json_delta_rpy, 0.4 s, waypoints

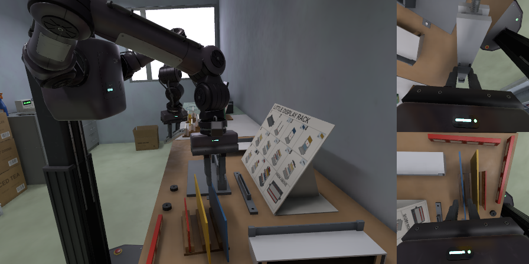R 520 -309 151, 2 -10 -100, -98 -22 0, 22. L 316 157 138, -15 24 -96, -84 -54 -1, 24. Base. Camera 536 -811 416, -10 96 -26, 99 9 -5

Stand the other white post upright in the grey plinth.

{"right": {"position": {"x": 0.0, "y": -0.6, "z": -0.2}}, "left": {"position": {"x": 31.3, "y": -27.8, "z": 56.7}, "rotation": {"roll": -16.3, "pitch": -10.0, "yaw": 20.6}, "grip": 0.00}}
